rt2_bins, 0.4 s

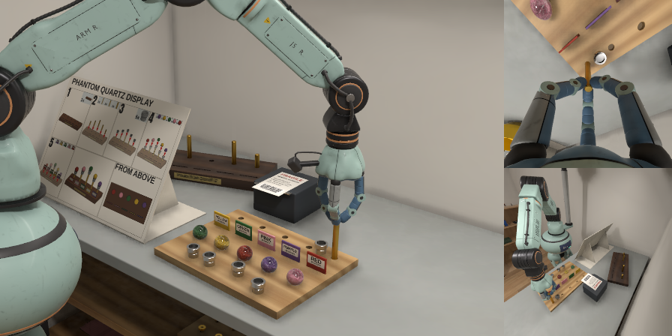R 419 -411 108, 0 0 -100, 94 34 0, 6, tips 0 -11 145, 10 6 146, -9 5 146. Base. Camera -584 -999 683, 72 58 -38, 63 -78 1

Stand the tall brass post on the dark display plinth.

0 129 130 160 128 128 128 255 128 128 129 128 128 129 127 128 129 128 128 128
